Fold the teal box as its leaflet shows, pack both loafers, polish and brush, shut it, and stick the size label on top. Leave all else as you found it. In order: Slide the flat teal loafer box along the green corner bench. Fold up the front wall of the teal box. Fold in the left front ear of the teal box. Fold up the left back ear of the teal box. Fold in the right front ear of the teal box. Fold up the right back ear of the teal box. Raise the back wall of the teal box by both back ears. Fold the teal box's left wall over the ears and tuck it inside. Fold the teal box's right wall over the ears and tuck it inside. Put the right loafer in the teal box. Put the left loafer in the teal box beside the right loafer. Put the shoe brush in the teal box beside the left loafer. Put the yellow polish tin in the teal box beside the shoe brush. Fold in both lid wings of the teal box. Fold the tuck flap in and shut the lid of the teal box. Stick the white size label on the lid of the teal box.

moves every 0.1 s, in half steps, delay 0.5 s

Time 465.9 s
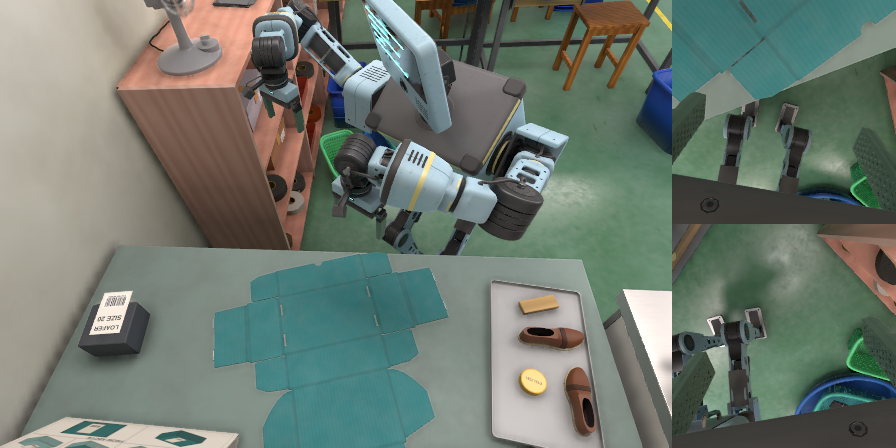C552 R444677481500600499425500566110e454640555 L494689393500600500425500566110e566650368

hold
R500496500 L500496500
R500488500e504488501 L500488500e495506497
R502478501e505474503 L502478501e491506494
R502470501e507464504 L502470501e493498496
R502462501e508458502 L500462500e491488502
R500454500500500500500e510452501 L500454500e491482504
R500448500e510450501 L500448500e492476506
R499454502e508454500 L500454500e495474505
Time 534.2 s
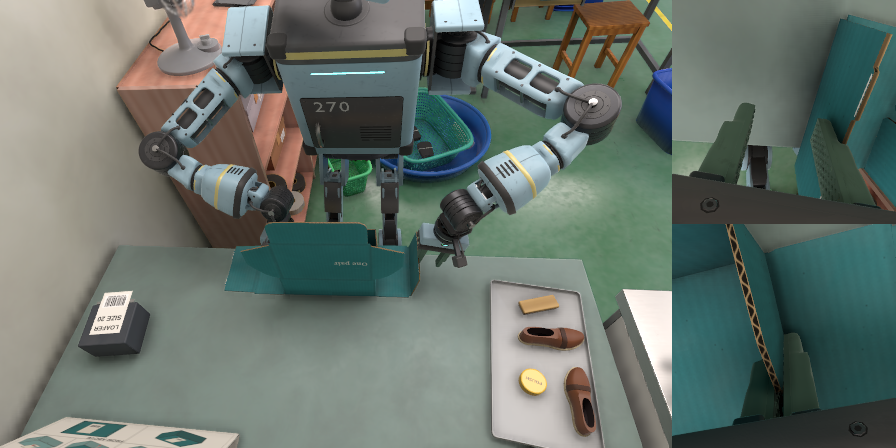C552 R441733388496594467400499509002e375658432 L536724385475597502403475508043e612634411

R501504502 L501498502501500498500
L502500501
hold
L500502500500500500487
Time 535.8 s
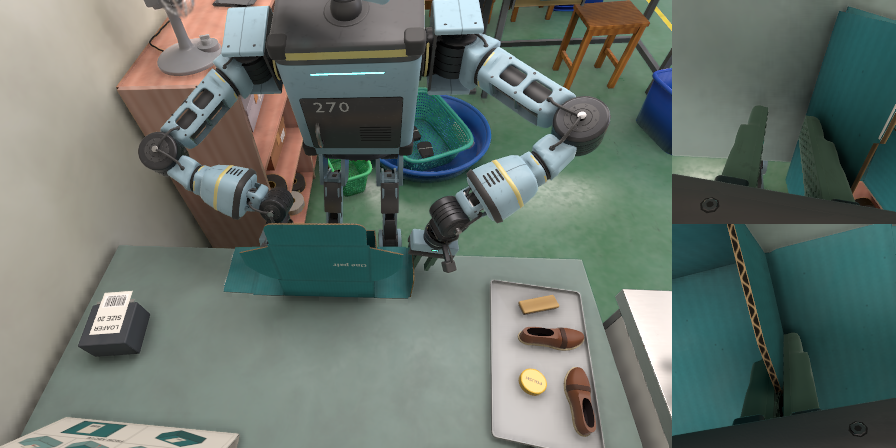C552 R441733387496594467400499509002e375658432 L531730386477597502403477507027e607638408

L440464501499500510500
L435474504500500506500e465492474
L435484504501500504500e456494470
L435492502501500502517e452500471
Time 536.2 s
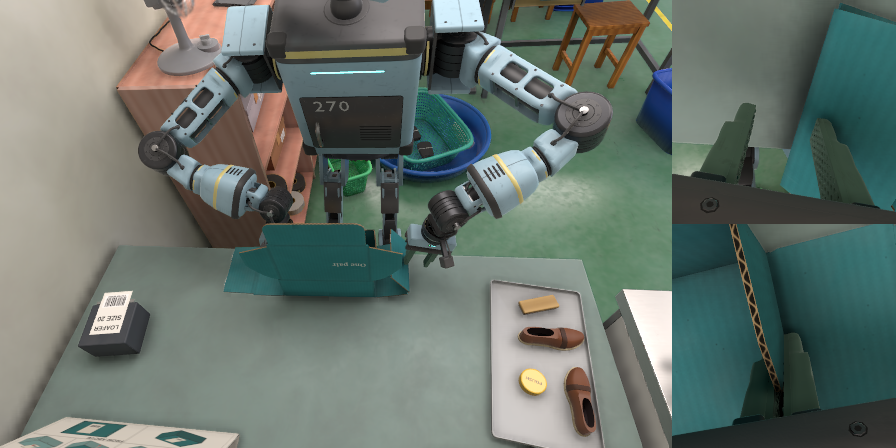C552 R441733387497594467400500508003e375657433 L528723386473596502404473507043e608635408

L437496502e449504472
L439500503500500500521e449504474
L448512503500500494500
L461522500497500487480
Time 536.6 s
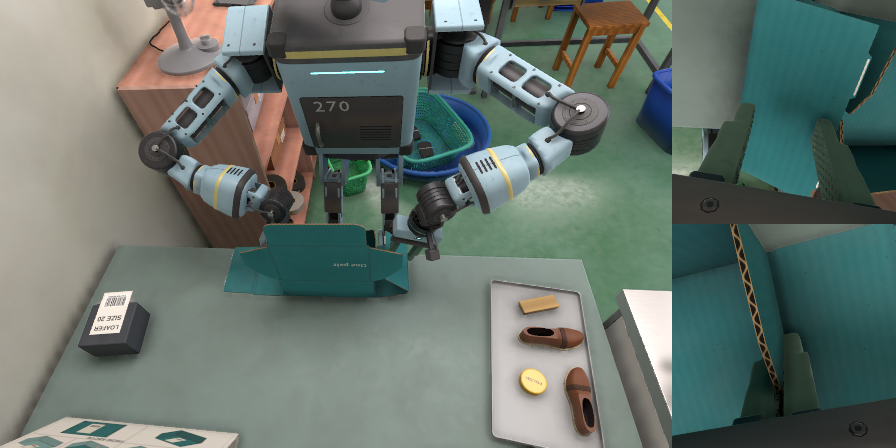C552 R441733387496594467400499509002e375657432 L516715387467594502406467507043e603633404

L480530499498500477500
L496532499497500470471
L507534496493498469500
L516536494489498470488
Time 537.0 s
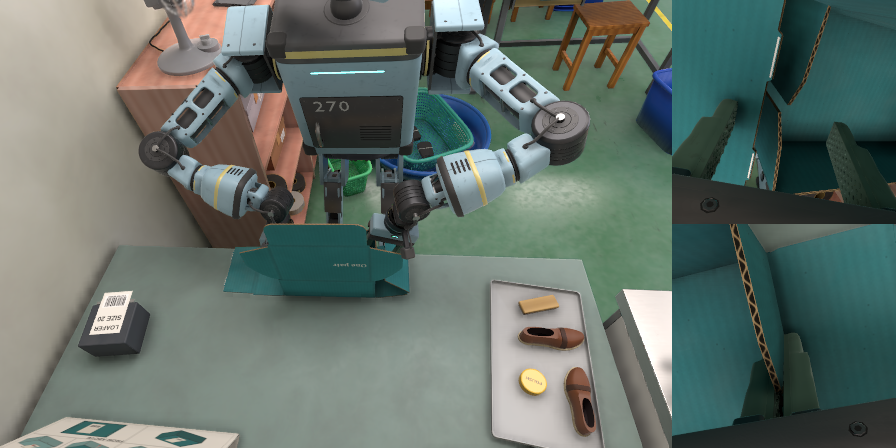C552 R441733387496594467400499509002e375657432 L503714388467594503406467507073e592634398

L515532489481498479500e459496491
L511526482470500488500
L506522479466500495500
L501518480467500502492
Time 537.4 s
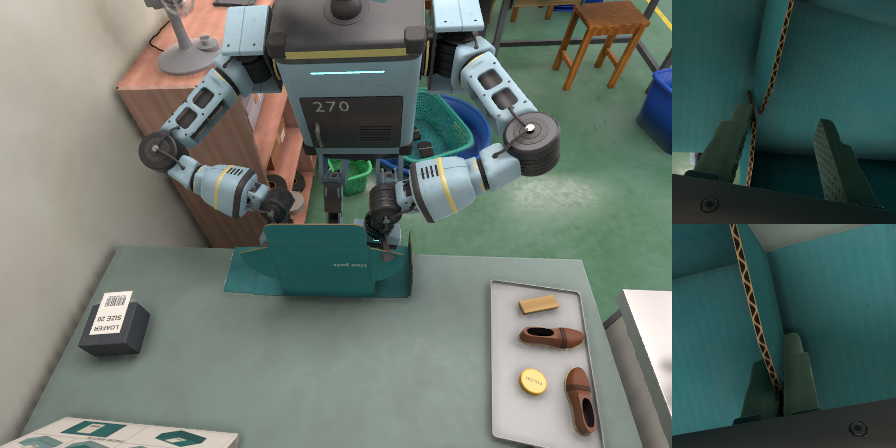C552 R441733387496594467400499509002e375657432 L498720388483598501402483507040e578634393

L500514485474500504500
L501510490483500502489
L504506493492500500500
L507502496
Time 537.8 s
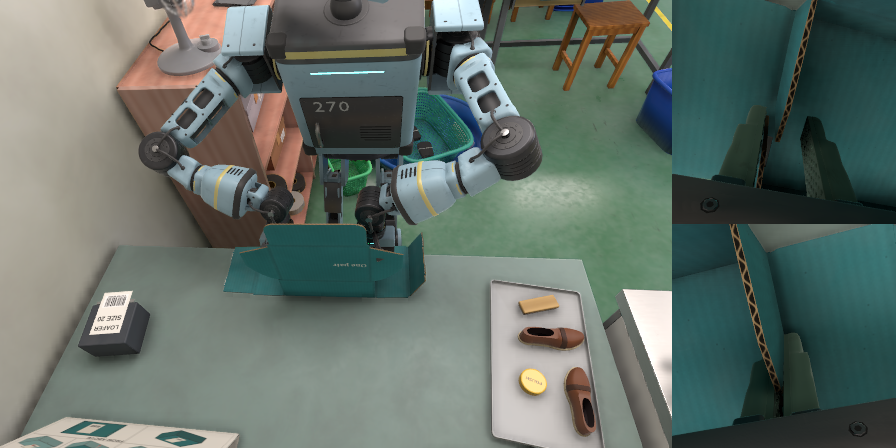C552 R441733387496594467400499509002e375658432 L501727386499599486400500507028e569634391

hold
L502500499
hold
hold
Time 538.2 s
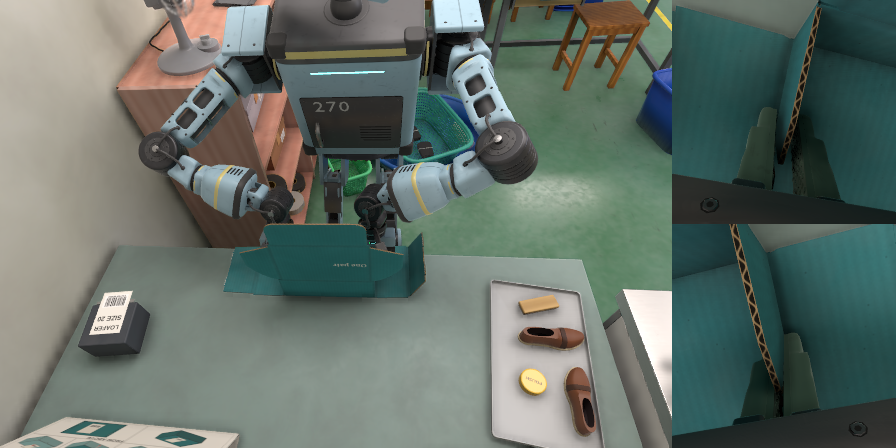C552 R441733387496594467400499509002e375658432 L501730383498595468400500507013e568637391

hold
hold
hold
hold
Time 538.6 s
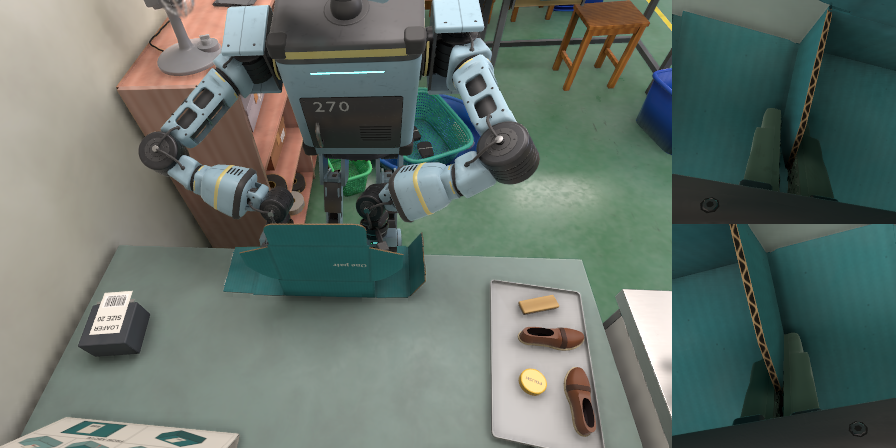C552 R441733387496594467400499509002e375657432 L502730383498594466400500507007e568637392

L499500498
Le496494499
hold
hold
L500500500500500500519
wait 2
L501502498
L502492501502500501500
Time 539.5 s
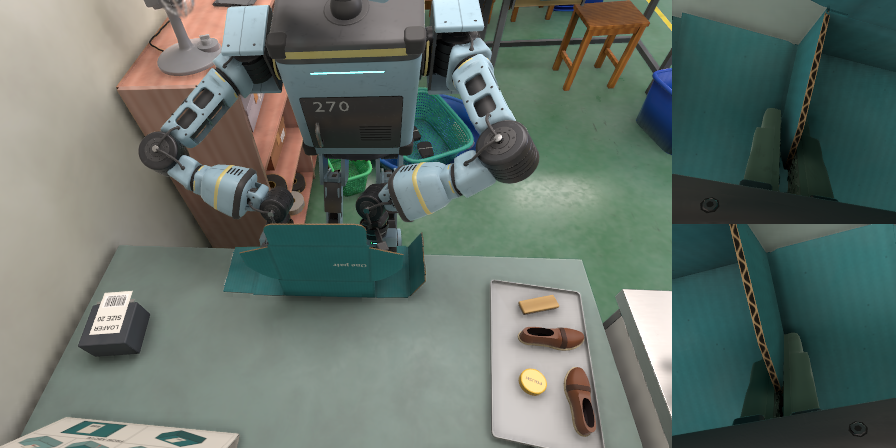C552 R441733387496594467400499509002e375657432 L502730382498594466400500507007e568636392

L502466507508498500500
L503436513517498498500
L505414520523500498500e522434504
L520412520524502502509e547434510
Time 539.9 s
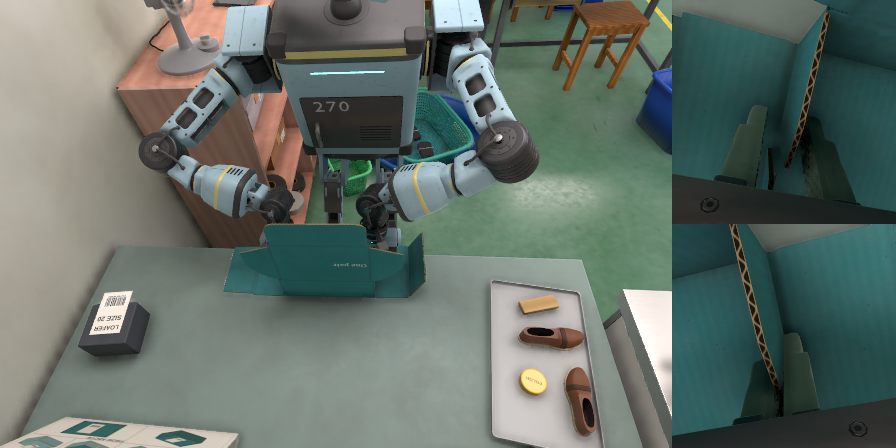C552 R441733387496594467400499509002e375657432 L502730382498594466400500507026e568636392

L552432514523502514500e598458527
L583458505523502524513e640486551
L598476498522502528500e651502570
L598492496519504530506e638516581
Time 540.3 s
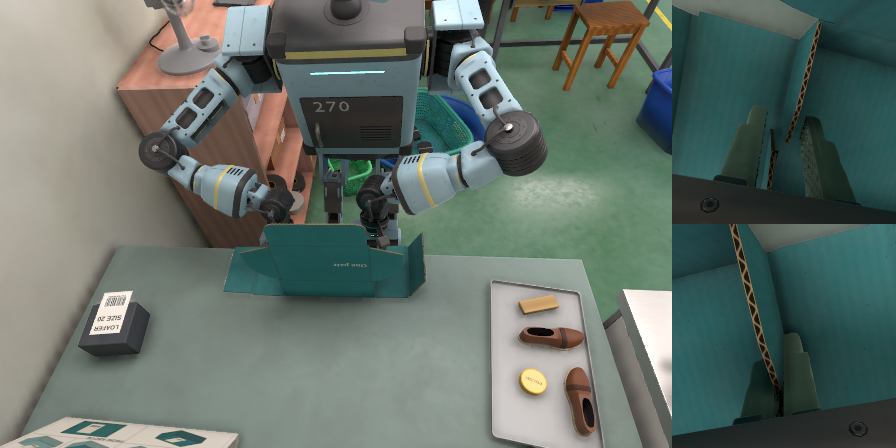C552 R441733387496594467400499509002e375657432 L503720385498597474400500506026e571631392

L592514495517504529500e617530582
L572532494512502526492e582534567
L532552498506502516500e528532526
L496562499503502505486
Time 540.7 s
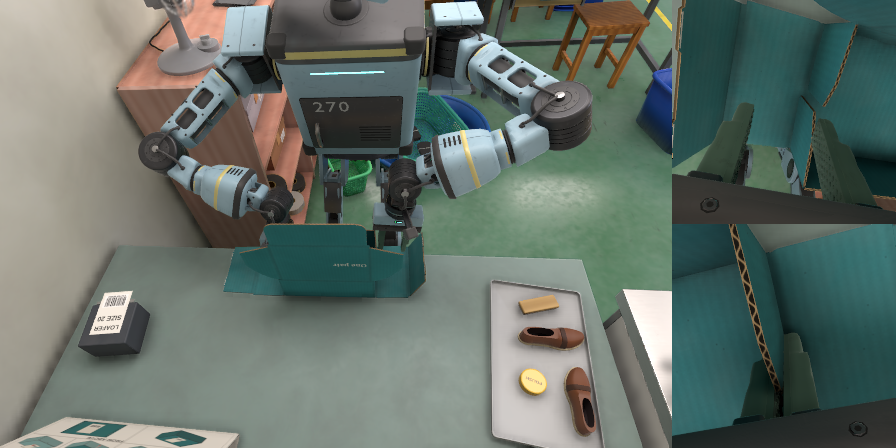C552 R441733387496594467400499509002e375658432 L516706387486599491401486507045e590622398

L480558499
L482546499500500500500
L492524500
hold
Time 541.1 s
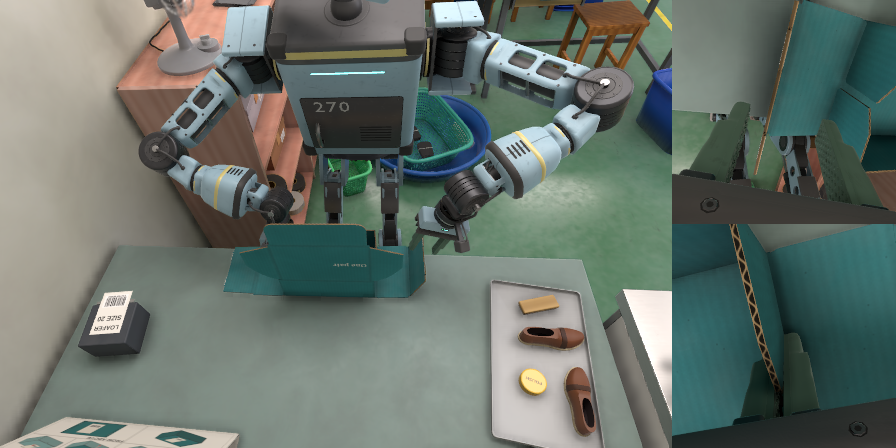C552 R441733387496594467400499509002e375658432 L533710386466594502406466506043e615627414

hold
L501500498500500500464
hold
hold
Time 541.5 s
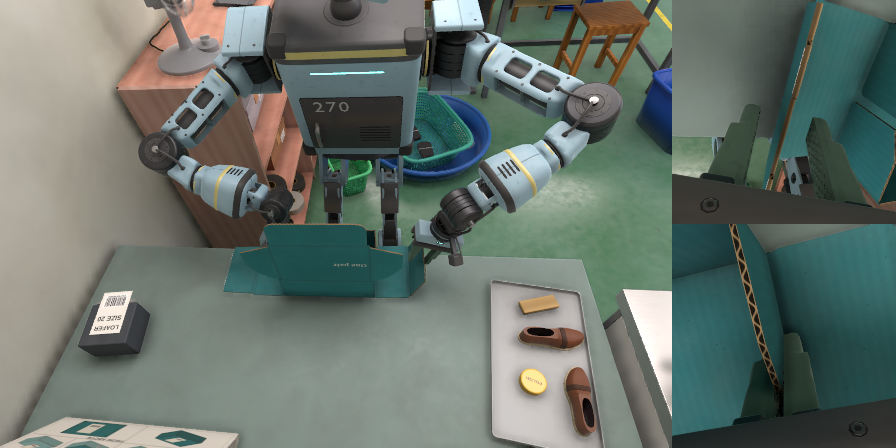C552 R441733387496594467400499509002e375658432 L530721386464593503407464506036e612633411

hold
hold
hold
hold
hold
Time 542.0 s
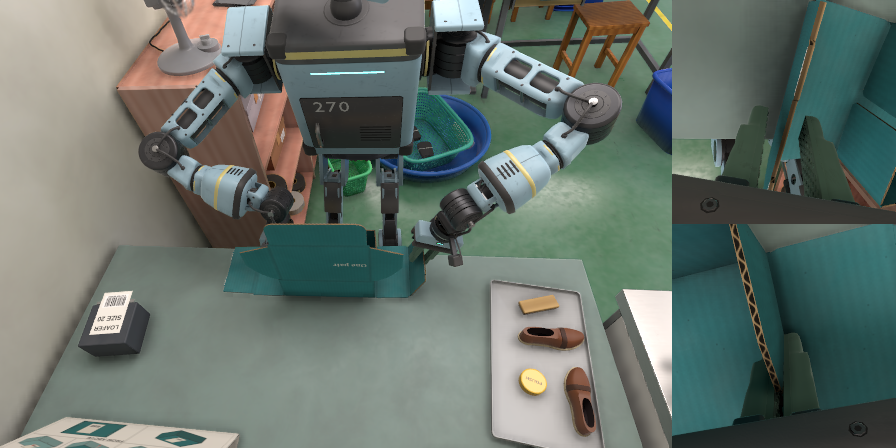C552 R441733387496594467400499509002e375658432 L530722386464593503407464506018e612634411

L492480498500498492500
L482460499498498483500
L469450500497500479500
R498516501 L459450500497500479500
L451452500498498477500e431456455
L446458502498498477500e418456456
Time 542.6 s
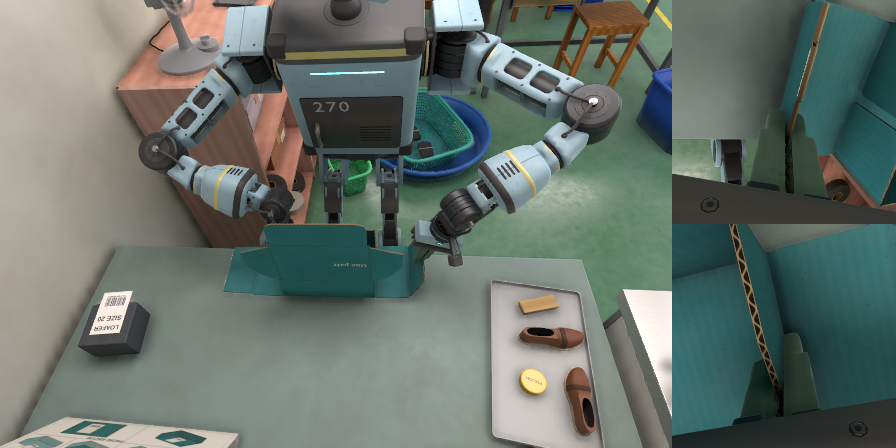C552 R441733387496594467400499509002e375658432 L530722386464593503407464507002e612634411

L440466501498500477500
L435472502498500477500
L433482503498498475500
L433488503498498477500
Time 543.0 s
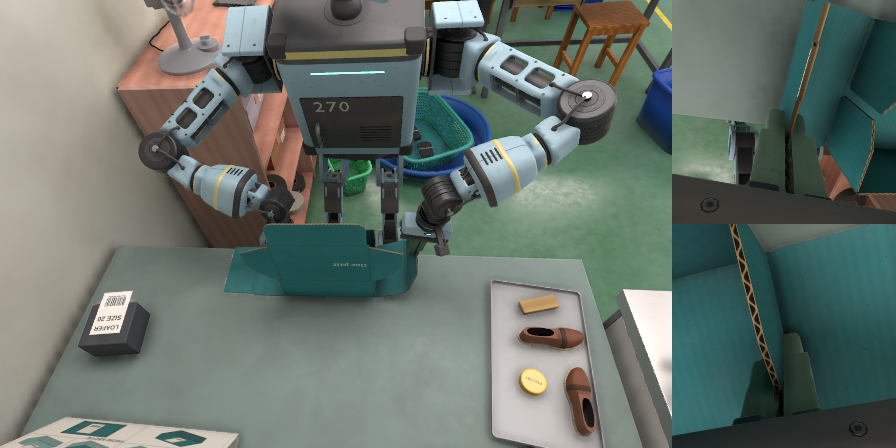C552 R441733387496594467400499509002e375658432 L525712387480598502402480507002e604627405

L439494503499500481500
L452498502498500485500
L471502501
L488502499500498500500
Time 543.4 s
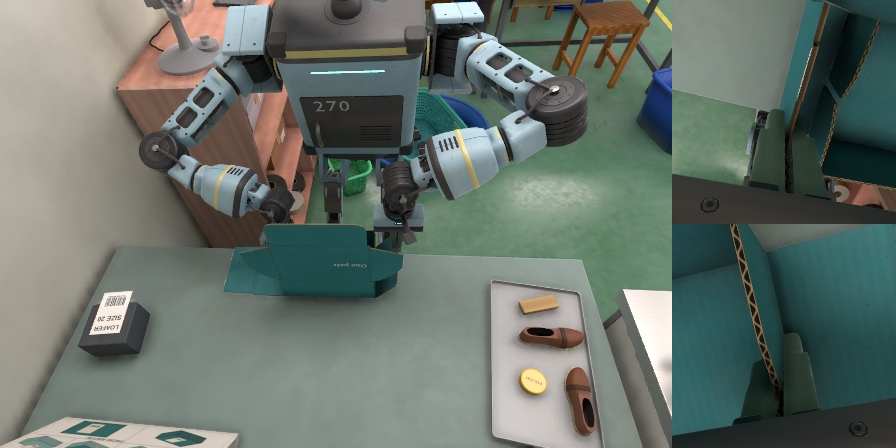C552 R441733387496594467400499509002e375657432 L515703387503600500400503507002e584618396

hold
hold
L509504498499498510500e528494503
L524506496501498521500
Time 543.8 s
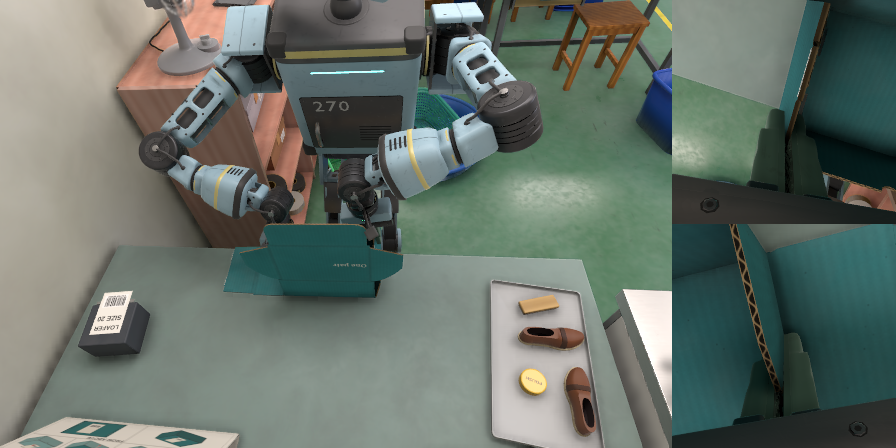C552 R441733387496594467400499509002e375657432 L503700388521598499403521507002e562616392

L538510495501498527500
L545514495502498532500
L547518494502498533500
L547522496502498532500
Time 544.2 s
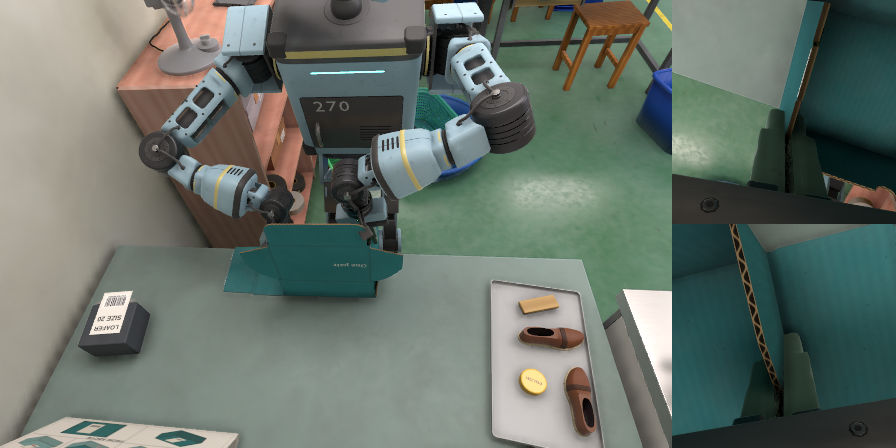C552 R441733387496594467400499509002e375657432 L502700388522598499403522507002e561616392

L538522495501498527500
L528518497501498521538
L513512497501498513500
hold
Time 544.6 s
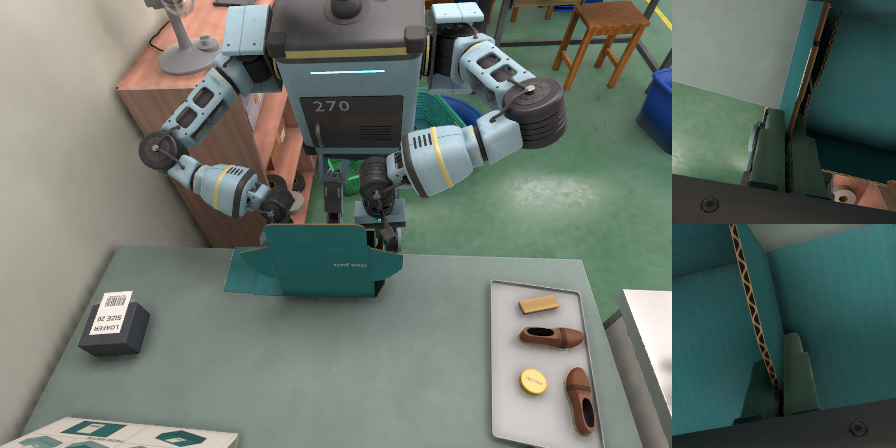C552 R441733387496594467400499509002e375657432 L510701388505600500400505507002e578617394

hold
L501500498500500500500
hold
L501496498
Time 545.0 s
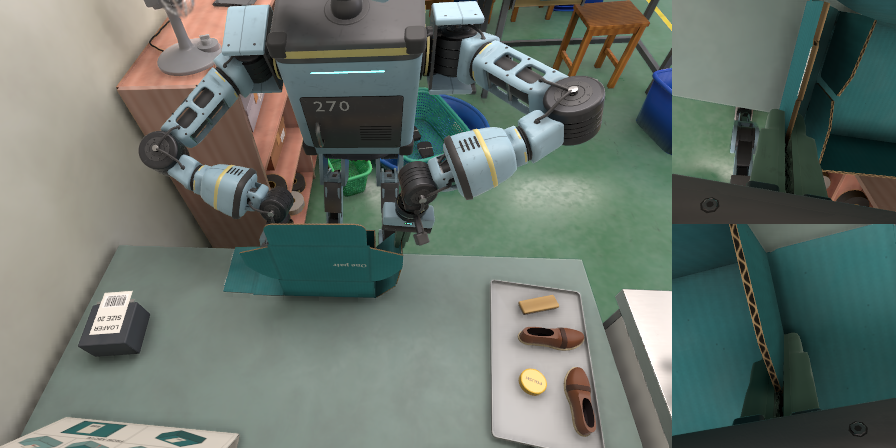C552 R441733387496594467400499509002e375657433 L518705387485599501401485507002e597622401

L504478499e505480503
L515456498500500500490
L536452497500500506500
L555462496503500513481
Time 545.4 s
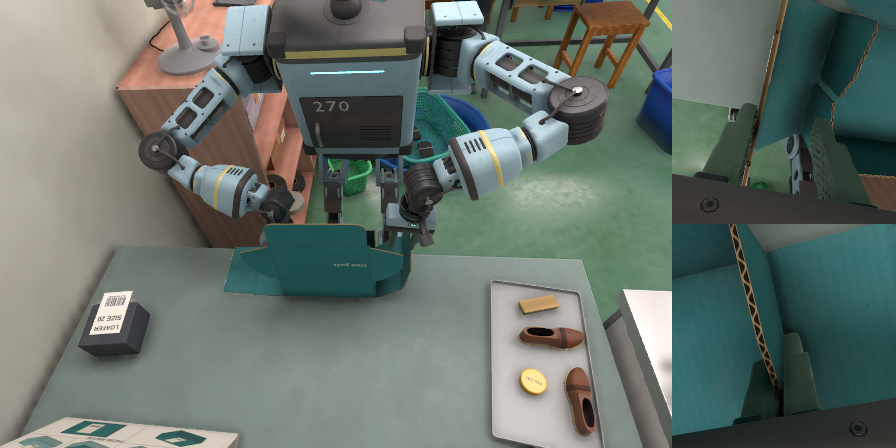C552 R441733387496594467400499509002e375657432 L519705387483599501402483507040e599623402

L571494496503500521500
L572526494501500527496
L544562497503500528500e554546553
L513580497502502525500e523544524
